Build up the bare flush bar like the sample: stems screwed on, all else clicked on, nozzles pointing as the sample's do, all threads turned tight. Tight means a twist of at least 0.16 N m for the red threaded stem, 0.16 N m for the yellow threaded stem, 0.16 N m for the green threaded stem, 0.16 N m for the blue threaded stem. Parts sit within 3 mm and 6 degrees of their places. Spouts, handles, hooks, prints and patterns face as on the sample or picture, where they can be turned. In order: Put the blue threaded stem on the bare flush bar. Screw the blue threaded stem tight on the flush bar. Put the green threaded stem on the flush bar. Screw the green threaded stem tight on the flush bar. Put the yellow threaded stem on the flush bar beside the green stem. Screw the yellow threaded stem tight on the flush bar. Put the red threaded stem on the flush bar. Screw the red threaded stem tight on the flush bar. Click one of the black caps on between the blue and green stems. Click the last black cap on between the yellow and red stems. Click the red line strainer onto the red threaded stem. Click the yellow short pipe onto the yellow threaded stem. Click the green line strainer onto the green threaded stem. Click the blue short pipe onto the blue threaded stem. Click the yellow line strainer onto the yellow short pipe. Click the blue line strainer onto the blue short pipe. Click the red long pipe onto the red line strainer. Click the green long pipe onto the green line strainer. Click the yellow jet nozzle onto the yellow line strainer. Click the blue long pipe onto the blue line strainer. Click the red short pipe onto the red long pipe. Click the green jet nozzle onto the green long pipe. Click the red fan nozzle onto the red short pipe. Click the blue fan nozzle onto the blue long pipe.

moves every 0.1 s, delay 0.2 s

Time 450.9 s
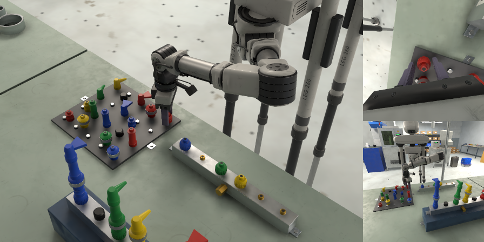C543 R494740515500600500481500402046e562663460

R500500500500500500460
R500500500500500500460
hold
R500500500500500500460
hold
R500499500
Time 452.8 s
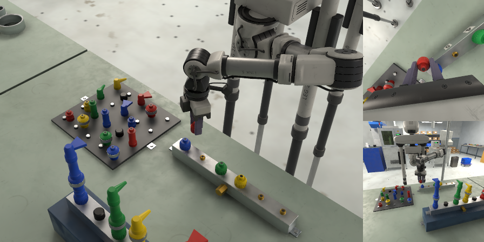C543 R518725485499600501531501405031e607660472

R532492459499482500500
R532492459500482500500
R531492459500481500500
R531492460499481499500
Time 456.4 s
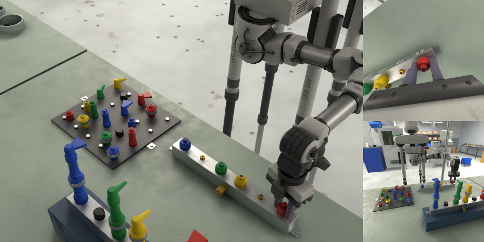C543 R570731418500600499546499411031e629672486

R499503501502552500500
R499503501502553500500
R499503501503553499500
R499503501503553499500
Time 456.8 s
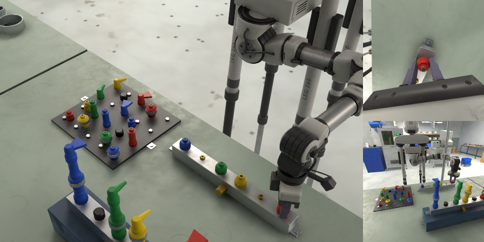C543 R570731418500600498472498404031e630675486

R499503501502553499500
R499503501502552499500
R499503501502552499500
R499503501502553499500
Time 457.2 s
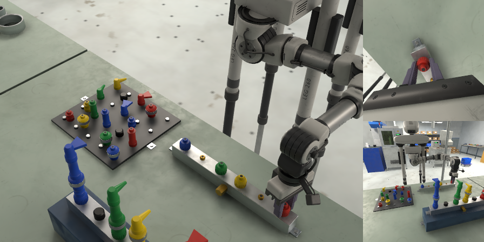C543 R570731418500600499413499451031e630677486

R499503501502553499500
R499503501501549499500
R499503501501531499500
R499502501501512499500
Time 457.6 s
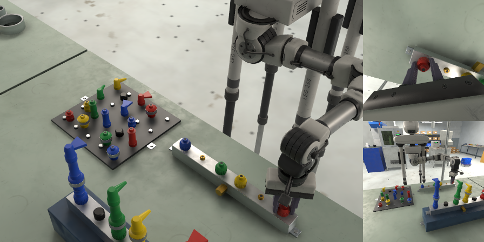C543 R570731418499600499401499516031e630679485

hold
hold
R499502501500501499515
hold
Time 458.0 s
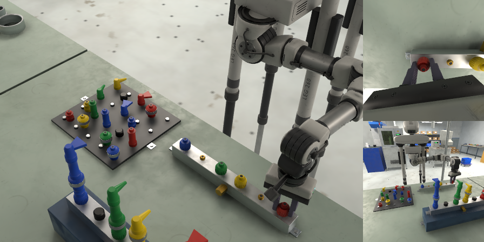C543 R570731418499600500414500550031e630680485

hold
hold
hold
hold
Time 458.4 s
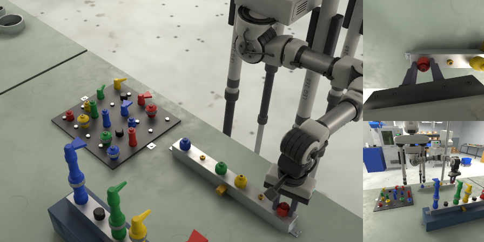C543 R570731418499600500414500551039e630680485

R501500500500496500500
R500500500500477500500
R500500500500457500500e500500500
R500500500500447500500
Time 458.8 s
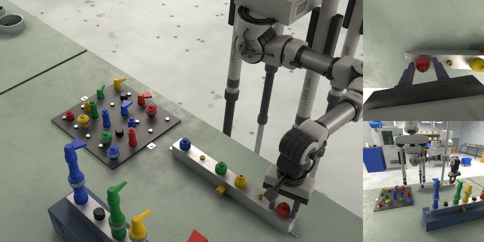C543 R570731418500600500413500549046e630680485

R500500500499445500500
R500499500499444500500
R500499500499444500500
R501500500500445500500
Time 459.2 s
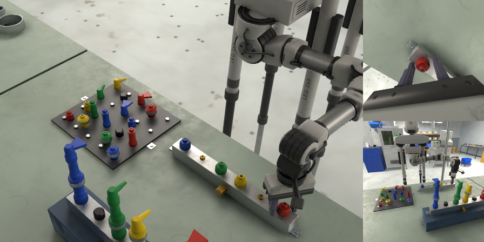C543 R570731418500600500405500470046e630679485

R500500500500445500500
R500500500499444500500
R500499500499444500500
R500499500499445500500
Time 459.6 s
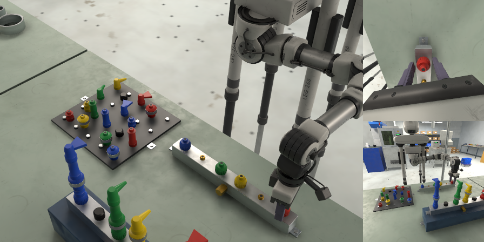C543 R570731418500600500457500410046e630676485

R500500500499445500500
R500500500500445500500
R500500500500445500500
R500500500499444500500
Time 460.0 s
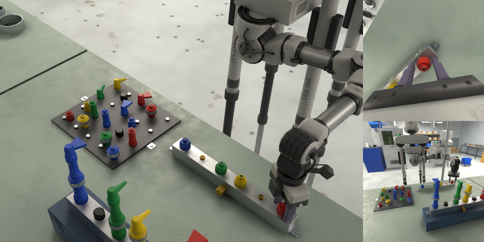C543 R570731418500600500537500407046e629673486

R500500500499444500500
R500499500499445500500
R500499500499445500500
R501500500499445500500
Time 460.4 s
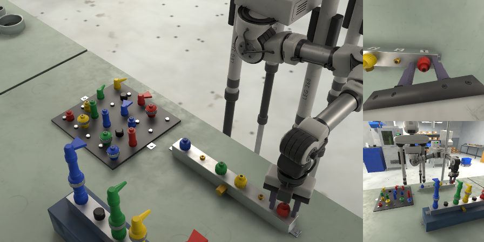C543 R570731418500600500593500464046e629669486

R500500500500445500500
R500499501500444500500e498492501
R500499500499444500500
R500500500499445500500
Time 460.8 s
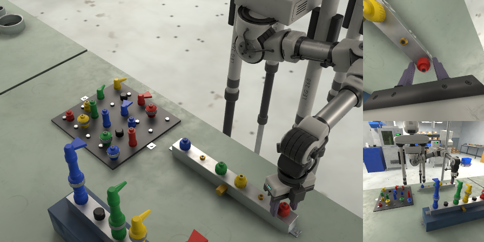C543 R570731418500600500590500544046e628664487

R500500500500445500500
R500500500500445500500e498496500
R500499500499445499500e501502500
R501500500499444499500
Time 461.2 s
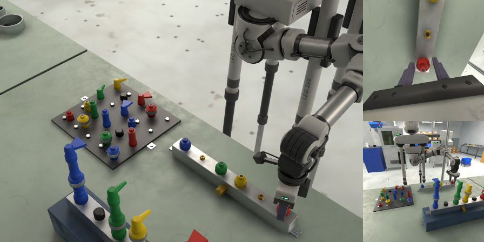C543 R570731419500600500529500596046e626660487

R500500500500448500500
R500500500500468500500
R500500500500488500500
hold
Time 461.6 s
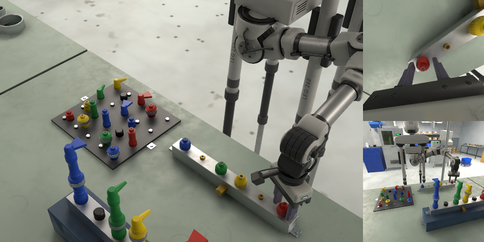C543 R570731419500600500455500589046e626658487

R500500500500500500460
R500500500500501500460
R500500500500501500460
R500500500500500500460
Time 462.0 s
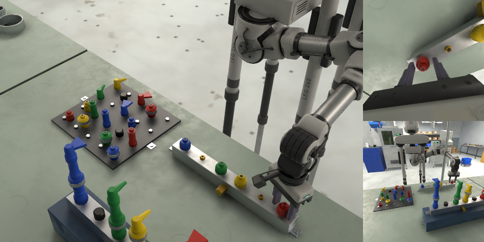C543 R570731419500600500451500587046e625657487

R500500501500500500469
hold
hold
hold
hold
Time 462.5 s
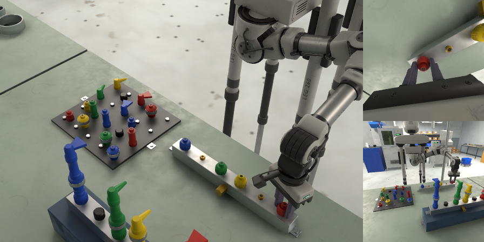C543 R570731418500600500451500587031e625657487

hold
R500500501500523500500
R500500501501546500500
R499500501501555500500
R499500501501556500500
R499500501501556500500e505517498
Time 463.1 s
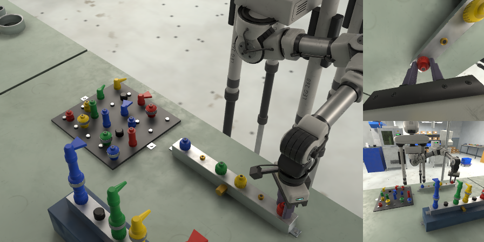C543 R570731418500600499492501600031e626659487

R499500501502556500500
R499500501502557500500
R499500502502557500500
R500500502502556499500
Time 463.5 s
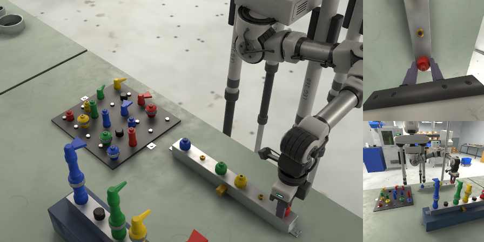C543 R570731418500600499567501574031e628665487

R500500502502556499500
R500500502502556499500
R500500502502556499500
R500500502502557499500
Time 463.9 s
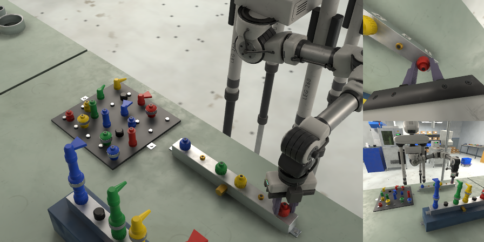C543 R570731418499600499600501501031e629670487

R500500502501557499500
R500500502501556499500
R500500501501556499500
R500500501501556499500
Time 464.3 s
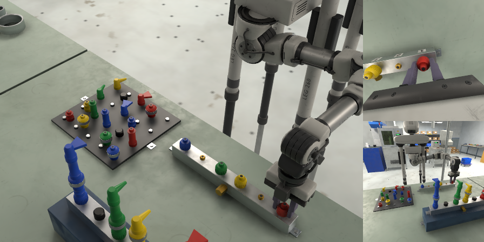C543 R570731418499600500575501434031e630673486

R500500501501556499500
R500500501501556499500e500510498
R500500501501556500500
R500500501501556500500
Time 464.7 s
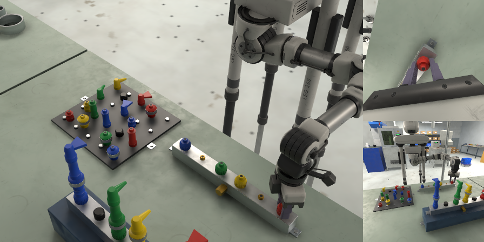C543 R570731418500600500492500400031e630676485

R500500501501556499500
R500500500502556499500
R500500500502556499500
R500500500501556499500
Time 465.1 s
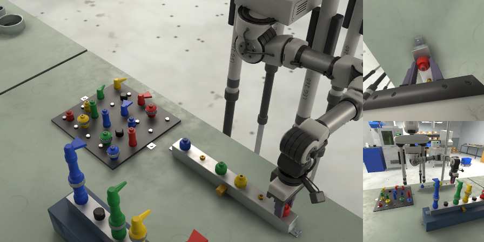C543 R570731418500600499421499439031e630679485

R500500500501556499500
R500500500501555499500
R500500500501552499500
R499500500501533499500
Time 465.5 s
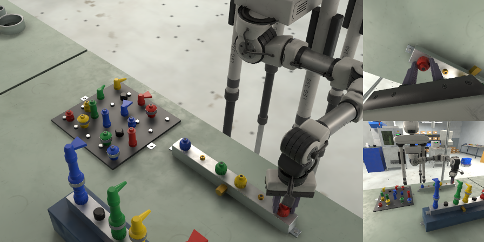C543 R570731418499600500401499517031e630681485

R499500500500512499500
hold
hold
R499500500500500499515
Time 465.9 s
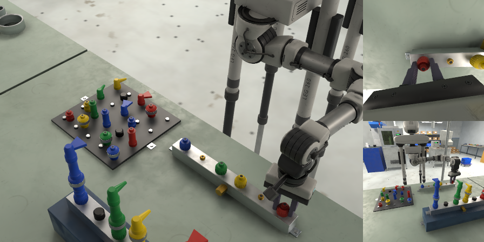C543 R570731418500600500415500553031e630681485

hold
hold
hold
hold
hold
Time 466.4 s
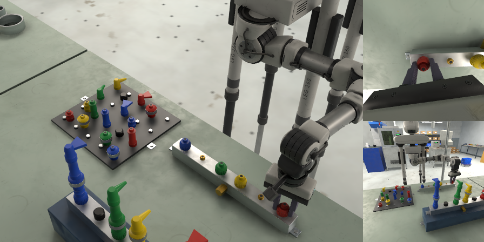C543 R570731418500600500416500554035e630681485

R501500500499487500500
R501500500499465500500
R500500500500450500500
R500500500500445500500e500500500
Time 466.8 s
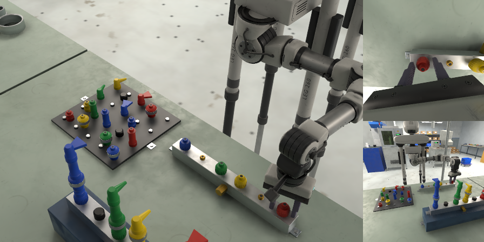C543 R570731418500600500409500541046e630681485

R500500500499444500500
R500500500499444500500
R500500500499445500500
R500500500499445500500
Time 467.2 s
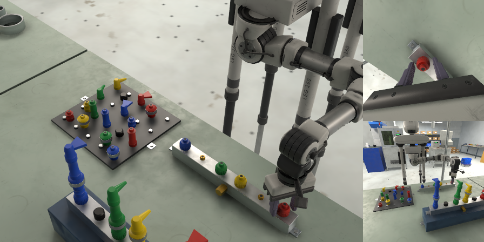C543 R570731418500600500407500462046e630680485

R500500500499444500500
R500500500500444500500
R500500500500444500500
R500500500499444500500
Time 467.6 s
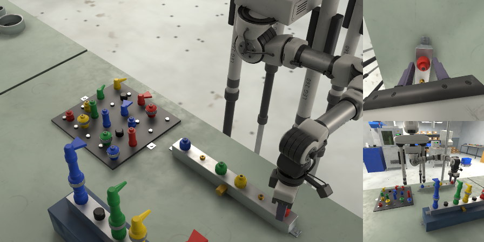C543 R570731418500600500455500410046e630678485

R500500500499445500500
R500500500499445500500
R500500500499444500500
R500500500499444500500
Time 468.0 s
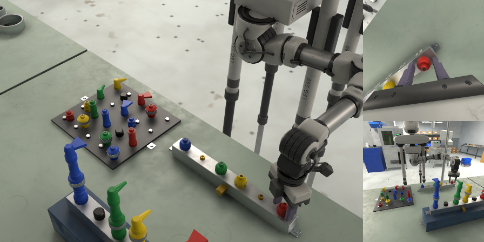C543 R570731418500600500545500411046e630675485

R501500500499444500500
R501499500499444500500
R500500500500445500500
R500500500500445500500
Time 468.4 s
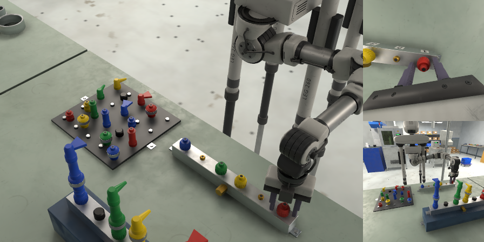C543 R570731418500600500596500473046e629672486

R500500500499444500500
R500500501499444500500
R500500500499444500500
R500500500499445500500e498492501
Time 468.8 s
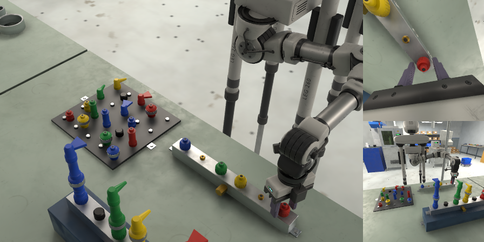C543 R570731418500600500585500553046e629668486

R500500500500445500500
R500500500500444500500
R500499500499444500500
R500499500499444499500
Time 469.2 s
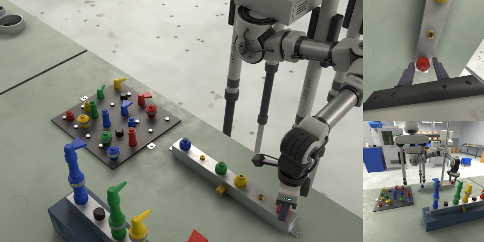C543 R570731418500600500519500598046e628664487

R500500500500457500500
R500500500500479500500
hold
hold
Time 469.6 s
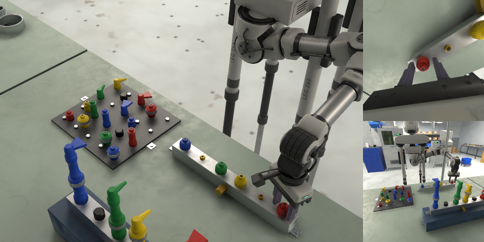C543 R570731418500600500452500588046e626658487

R500500500500500500460
R500500500500500500460
R500500500500500500460
hold
R499500501500500500468
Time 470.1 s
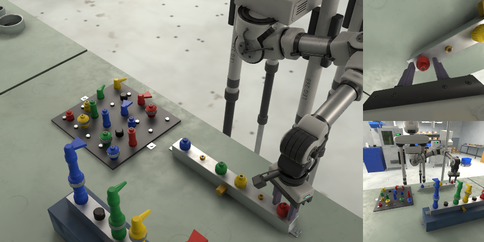C543 R570731418500600500450500587046e626658487

hold
hold
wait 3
R499500501501524500500
R499500501501547500500e505515498
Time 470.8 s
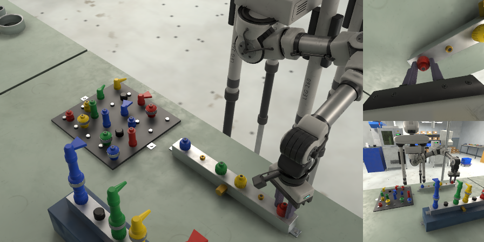C543 R570731418500600500450500587031e626658487

R499500501501555501500
R499500501501556501500
R499500501502557500500
R499500501502557500500
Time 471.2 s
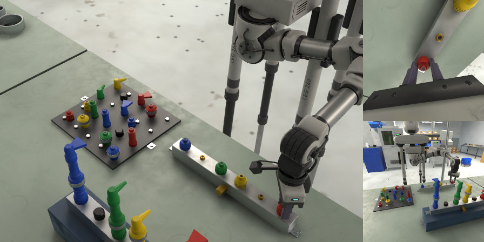C543 R570731418500600499511501599031e627662487

R499500502502556500500
R499500502502556500500
R499500502502557499500
R499500502502557499500
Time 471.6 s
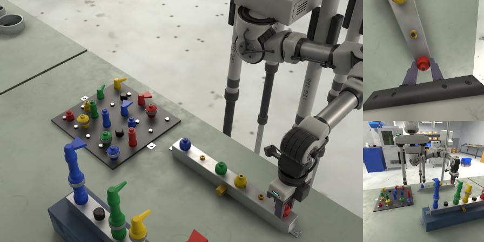C543 R570731418499600498581501559031e629667487

R499500502502557499500
R500500502502557499500
R500500502502557499500e500511497
R500500502501556499500
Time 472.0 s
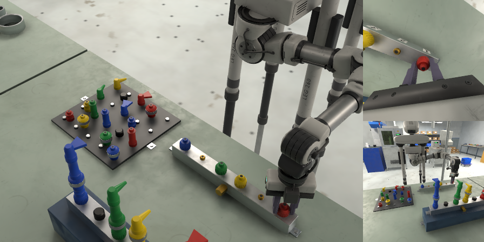C543 R570731418499600499598501480031e629671486

R500500502501556499500
R500500502501557499500
R500500502501557499500
R501500501501556499500
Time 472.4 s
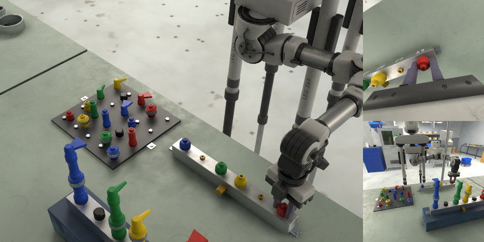C543 R570731418499600500551500414031e630675486

R501500501501556499500
R501500501501557499500
R501500501501556499500
R500500500501556499500
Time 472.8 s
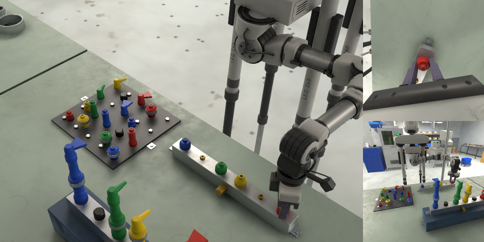C543 R570731418500600499481499402031e630677485

R500500500502556499500
R500500500502556499500e498507497
R500500500501556499500
R500500500501556499500
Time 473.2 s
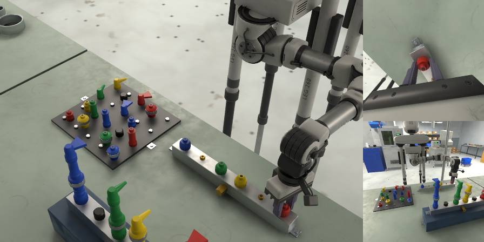C543 R570731418499600499410499457031e630679485

R500500499501556499500
R500500499501552499500
R499500499500533499500
hold
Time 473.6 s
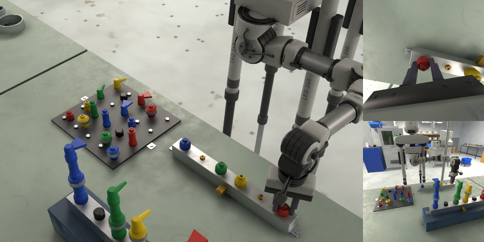C543 R570731418499600500407499537031e630682485

R499500500
hold
R499500500499500500515
hold
R499500500500500499500
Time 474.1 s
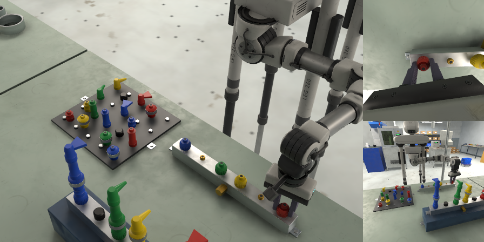C543 R570731418500600500416499554031e630682485

hold
hold
hold
R500500499499496500500
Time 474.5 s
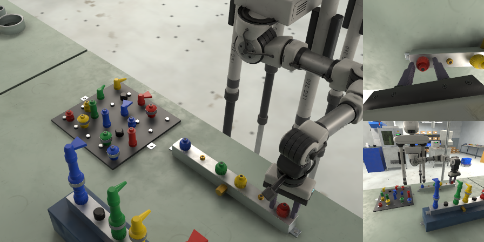C543 R570731418500600500416500554046e630682484

R500500499499477500500
R500500500500456500500
R500500500500446500500
R500500500499445500500
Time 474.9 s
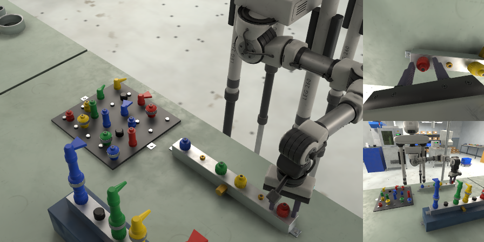C543 R570731418500600500409500542046e630681485

R501500500499444500500
R501500501499444500500
R500500500499444500500e500499500
R500500500499444500500
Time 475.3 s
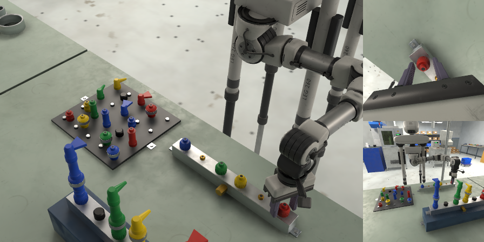C543 R570731418500600500411500453046e630679485

R500500500500444500500
R500500500500445500500
R499500500499445500500
R500500500499444500500
